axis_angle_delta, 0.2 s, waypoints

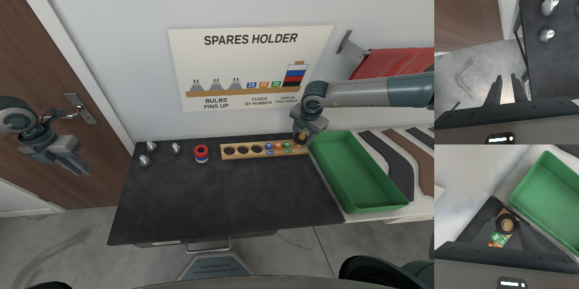R 602 -413 878, 16 -27 -95, -86 -51 0, 59. L 467 445 913, 1 -1 -100, -4 -100 1, 26. Base. Head -4 50. Camera 132 -5 1424, 64 -4 -77, -7 -100 0

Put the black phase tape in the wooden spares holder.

right position: 0.0 0.0 -0.7; gripper: 5.5
left position: 0.0 0.0 0.0
